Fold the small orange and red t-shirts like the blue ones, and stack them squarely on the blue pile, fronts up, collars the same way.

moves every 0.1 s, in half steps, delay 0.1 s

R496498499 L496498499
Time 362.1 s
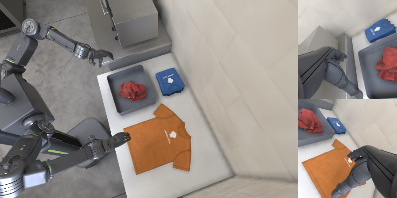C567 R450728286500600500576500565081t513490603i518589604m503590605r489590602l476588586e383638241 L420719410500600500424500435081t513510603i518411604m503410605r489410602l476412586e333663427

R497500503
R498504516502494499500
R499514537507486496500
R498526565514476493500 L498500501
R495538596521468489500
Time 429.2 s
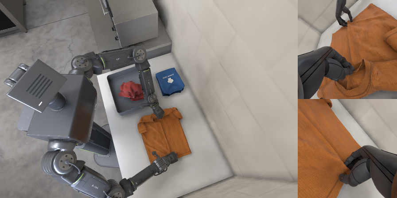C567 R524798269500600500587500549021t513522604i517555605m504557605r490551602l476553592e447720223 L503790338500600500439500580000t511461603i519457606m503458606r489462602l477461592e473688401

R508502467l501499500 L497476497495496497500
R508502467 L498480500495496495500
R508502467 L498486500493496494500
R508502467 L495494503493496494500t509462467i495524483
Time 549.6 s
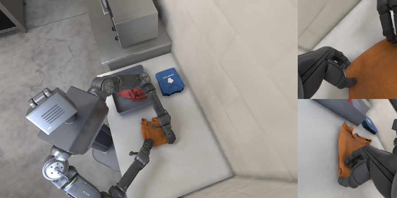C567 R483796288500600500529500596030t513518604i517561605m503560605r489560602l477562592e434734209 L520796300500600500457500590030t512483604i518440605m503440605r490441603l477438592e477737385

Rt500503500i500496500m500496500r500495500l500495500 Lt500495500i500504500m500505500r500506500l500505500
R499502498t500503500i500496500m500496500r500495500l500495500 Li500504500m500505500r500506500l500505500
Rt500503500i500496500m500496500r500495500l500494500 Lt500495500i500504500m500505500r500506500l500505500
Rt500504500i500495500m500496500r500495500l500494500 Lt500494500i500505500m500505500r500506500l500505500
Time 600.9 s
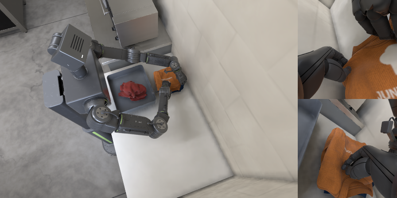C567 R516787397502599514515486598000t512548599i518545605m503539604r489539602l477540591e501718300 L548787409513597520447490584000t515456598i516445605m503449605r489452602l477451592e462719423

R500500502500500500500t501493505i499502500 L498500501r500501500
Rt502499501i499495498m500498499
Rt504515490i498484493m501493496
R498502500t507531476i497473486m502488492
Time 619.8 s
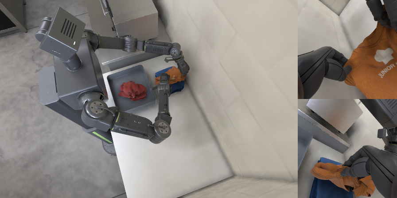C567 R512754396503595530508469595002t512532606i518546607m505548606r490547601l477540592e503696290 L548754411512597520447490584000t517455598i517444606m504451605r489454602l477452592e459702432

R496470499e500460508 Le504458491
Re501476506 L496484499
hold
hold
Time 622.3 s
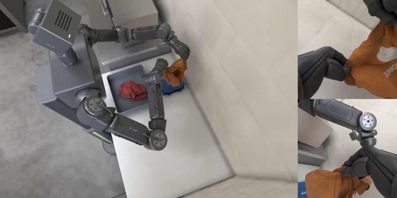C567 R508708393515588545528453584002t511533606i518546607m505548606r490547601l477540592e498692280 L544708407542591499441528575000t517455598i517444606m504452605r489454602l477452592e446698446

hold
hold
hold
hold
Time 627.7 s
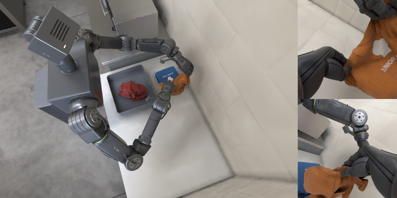C567 R517713348517588543533453582002t511533606i518546607m505548606r490547602l477540592e464712252 L549713369542591494450529581000t517455598i517444606m504452605r489454602l477453592e457701422

B478452428
Lm500513493r500501500 B480456432
B482462442
B487471455
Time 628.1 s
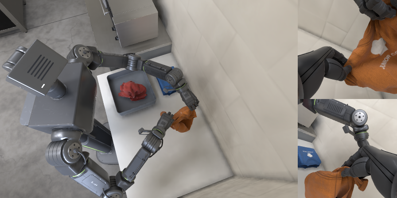C567 R513713309525588540547453575002t511533606i518546607m505548606r490547602l477540592e448712228 L548713324541591488464528589000t517454598i517444606m503453604r489455602l477453592e465701397

Lt503472477 B492481472
Li499531485
hold
Lt503472476i499532485
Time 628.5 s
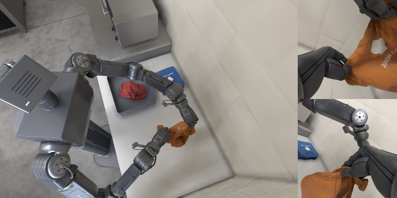C567 R510713294528588538552453571002t510533606i518546607m505548606r490547602l477540592e436712215 L545713307540591485470528591000t517454599i518444606m503455603r489455602l477453592e469700382

Lm501509495l500501500
hold
Lr500501500
Lt503472476m502506497
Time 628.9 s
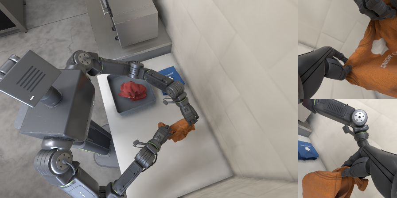C567 R510713296528588538552453571002t510533606i518546607m505548606r490547602l477540592e436712215 L546713309540590484470529591000t517454598i518443606m502459601r489455602l477454592e469701382

hold
hold
hold
hold
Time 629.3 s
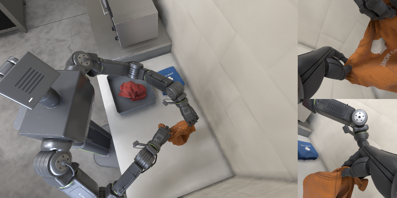C567 R510713296527588538552453571002t510533606i518546607m505548606r490547602l477540592e436712215 L546713308540591485470528591000t518453598i518443606m503460602r489456602l477454592e469701382

hold
hold
hold
hold
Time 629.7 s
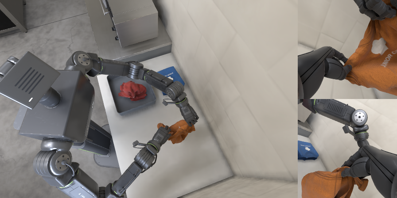C567 R510713296527588538552453571002t510533606i518546607m505548606r490547602l477540592e436712215 L546713308540591485470528591000t518453598i518443606m503460602r489456602l477454592e469701382

R498502501 L498502501
R498512501e502514500 L498512501e502512499
R498530501e502532500 L498530501e502532499
R498550500e502550500 L498550500e500550498
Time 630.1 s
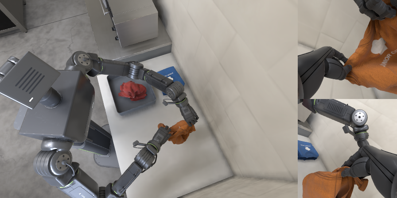C567 R510714296528588538552453571002t510533606i518546607m505548606r490547602l477540592e436712215 L546714308540590485470528591000t518453598i518443606m503460602r489456602l477454592e469701382

R498564500e500560502 L498564500e499560498
R498568500e498562501 L498568500e499562498
R498566501e498560501 L498566501e499562498
R498556501e502558500 L496556501e500558498
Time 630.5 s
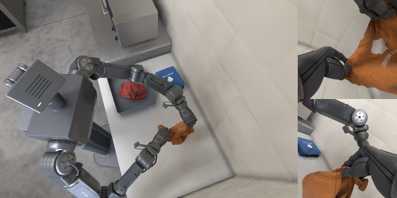C567 R510723296527588538552453571002t510533606i518546607m505548606r490547602l477540592e436721215 L546723308540590485470529591000t518453598i518443606m503460602r489456602l477454592e469709382

R498542501e508552500 L496542501e504550499
Re508534500
hold
hold
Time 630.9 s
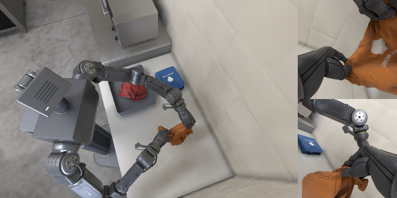C567 R510730296528588538552453571002t510533606i518546607m505548606r490547602l477540592e436729215 L546730308540591485470528591000t518453598i518443606m503460602r489456602l477454592e469717382

hold
hold
R495512505495498503500 L497510505500498502500
R494526509490496506500 L496526509499498504500
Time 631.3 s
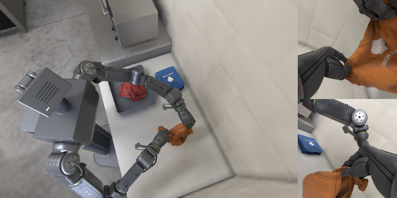C567 R510730296527588538552453572002t510533606i518546607m505548606r490547602l477540592e437729215 L546730308540591485470528591000t518453598i518443606m503460602r489456602l477454592e469718382

R492544517485494511500 L492544517496496507500
R488558524481494512500 L488560524496494509500
R486568532478492513500 L486568532495492511500
R483572535478492513500 L485572535495492511500
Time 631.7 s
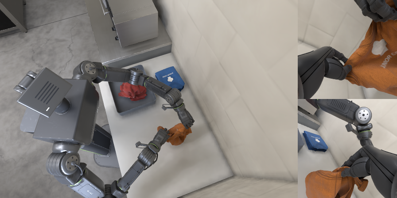C567 R509737298522592532552461576002t510532606i518546606m505548606r490547602l477540592e438730217 L545737311537592484467529590000t518453598i518443606m503460602r489456602l477454592e467720383

R482570539481494512500 L482572541496494509500
R481568543483494510500 L481570543496496507500
R480566547485496509500 L480568547494498507500
R479566551486496507500 L480564549495498505500
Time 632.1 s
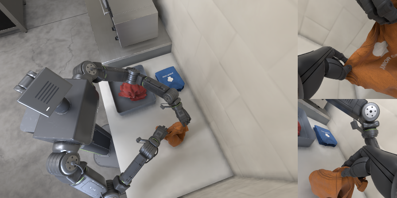C567 R506748304515596523551473582002t511532606i518545606m505548606r490547602l477540592e440732222 L542748317533593483463529588000t518453598i518443606m503460602r489456602l477454592e462724386

R481562553488496507500 L481564553495498505500
R480560555488496507500 L481562553497498505500
R480558555488496507500 L480560555497498505500
R480558557488496507500 L478558554496498507500
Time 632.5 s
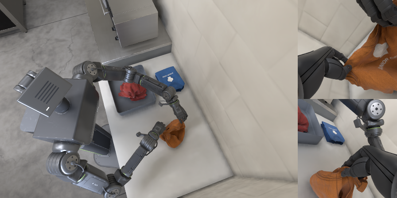C567 R503760313509598516550481585002t511532606i518545606m505548606r490547601l477540592e441735230 L539759326530593480461531587000t518453598i518443606m503460602r489456602l477454592e455726392

R480558557488496507500 L478558554494498507500
R480558557486496507500 L478558556495498505500
R478558556486496507500 L478558554495498505500
R480556557486496507500 L478558556496498507500
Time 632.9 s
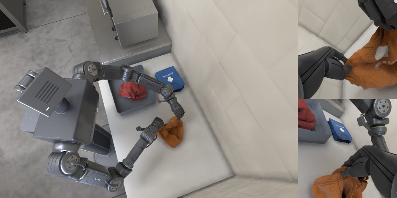C567 R501768320506599510549488586002t511532606i518545606m505548606r490547601l477540592e442737237 L537768333527594478460532586000t518453598i518443606m503460602r489456602l477454592e451727394

R480556557486496507500 L480558557496498507500
R479556559486496507500 L478558556496498507500
R477558558486496507500 L478558556494498507500
R477556558486496507500 L478558556494498507500
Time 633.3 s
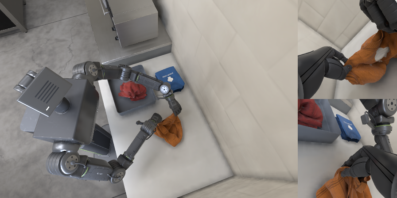C567 R497778330501600502547498588002t511532606i518545606m505548606r490547601l477540592e444738249 L533778343523594476457532584000t518453598i518443606m503460602r489456602l477454592e446729396

R477556558486496507500 L478556556494498507500
R477554558486496507500 L478556556494500507500
R477554560486496507500e520486569 L477554558494500507500
R477552558486496507500e532476561 L478552556494500507500
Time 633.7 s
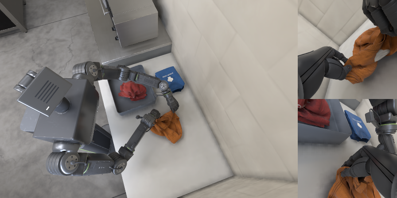C567 R494787340497600494545507589002t511532606i518545606m505548606r490547601l477540592e445737259 L530787352520594472456534583000t518453598i518443606m503460602r489456602l477454592e444731396

R480544549486496505500e539472551 L482544549496498507500
R485534537489498503500e535472542 L485534537
R490520522493498502500e524480527 L490520524499500504500
L493510511500500502500
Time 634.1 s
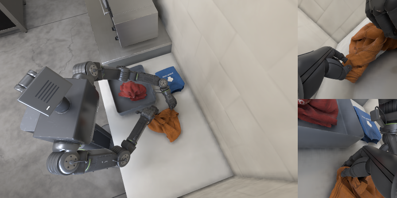C567 R491794347494599487543514589002t511532606i518545606m505548606r490547601l477540592e450733266 L527793359517594470454534582000t518453598i518443606m503460602r489456602l477454592e444731395

L495502503
R496500499
hold
hold
hold
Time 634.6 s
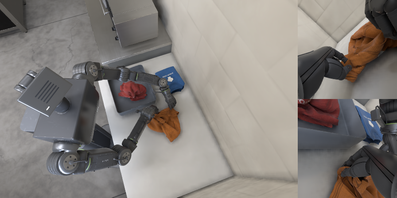C567 R491794347494599487543514589002t511532606i518545606m505548606r490547601l477540592e451733267 L527794360517594470454534582000t518453598i518443606m503460602r489456602l477454592e444731395

hold
L499498498
hold
R499500498 L499498496
hold
hold
R499498498
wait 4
Rt510550465i497471484m499486493r500497499l499501500 Lt502475480i499531487m501504498r500499500l500499500
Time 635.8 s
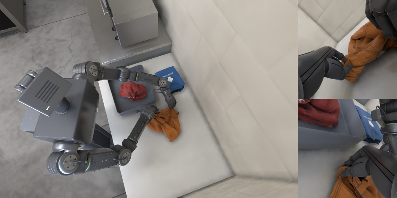C567 R491794347494599487543514589002t511532606i518545606m505548606r490547601l477540592e451733267 L527794359517594470454534582000t518453598i518443606m503460602r489456602l477454592e444731395

Rt506531484i498486493m499496497r500504500l497509501 Lt499492494i499519493m500495501r500493501l499493501
Rt503503496i500507499m501509499r500510501l498518501 Lt496518504i500503498m500484503r500487500l499489501
Rt503485499i501513499m503513500r499514501l500519500 Lt495529506i500496499m500484503r500484500l500486500
Rt504482499i503516499m501513500r500513500 Lt494532506i500494500m501481503l501491499
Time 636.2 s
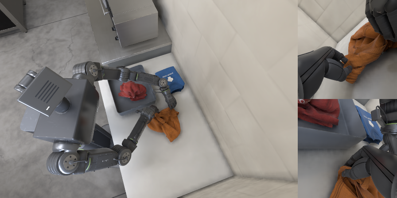C567 R491794347494599487543514589010t512531604i517552606m503555605r489556602l475556593e451733267 L527794359517594470454534582008t515466602i517445605m503447604r489444603l476444593e444731395

Rt502481499i502513498m500508500r500507500l501508499 Lt496523502i500493500l501493499
Rt500493500i501505500m500502500r501502500l501504500 Lt499509500i500498500m500495500
Rt499499500i500499500 Lt500503500
Rt499503500i499501500m500500501r500499500l501500500 Lt500500501m500502499
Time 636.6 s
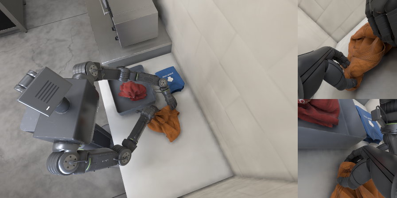C567 R491794347494599487543514589035t513515604i518563605m503562605r490562602l477563592e451733267 L527794359517594470454534582036t512486604i517439605m503437605r489438603l477437592e444731395

Rt500511499i499498500m500498500r500496500l500497500 Lt500499500m500501500r500501500l500501500
Rt501516497i500495499m500497499 Lt501490499i500504500m500502500r500505500l500505500
Rt501516496i500493499m500496498r500497500l500497500 Lt502483497i500507499m500503500
Rt501508498m500497499r500497500l500497500 Lt502482496i500509498m500504499
Rt500500501i500499500m500498500r500497500l500496500 Lt501491498i500505499m500504499r500504500l500503500
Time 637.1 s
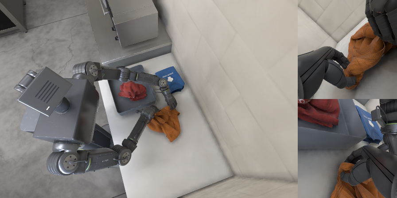C567 R491794347494599487543514589016t513530602i518558604m504559604r490559602l477561592e451733267 L527794359517594470454534582025t513478603i517442605m503440605r489442603l477441592e444731395

Rt499495503i500501501r500497500 Lt500499500m500503500r500504500l500504500
Rt499495502 Lt499504502i500500501r500504500l500504500
Rr500498500l500498500 Lt499505502i500499501
Rt500498500m500499500r500497500l500498500 Lr500503500l500503500
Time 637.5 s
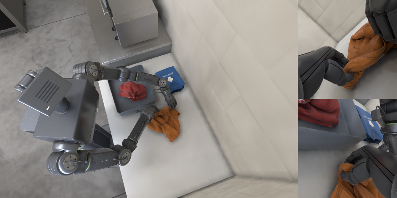C567 R491794347494599487543514589018t513527603i518558605m504557604r490555602l477556592e451733267 L527794359517594470454534582016t513473603i517446605m503444605r489448603l477446592e444731395

Rt500498501m500499501r500498500 Lm500501500
Ll500502500
Ri500501500 Lt500501500
Ri500500501r500499500l500499500
R496486499m500499500l500498500e511492497 L498486501t500502500
R493470502i500499500e523484489 L497470503
R493446504i500498499m500499500r500498500l500498500e540474481 L497446505
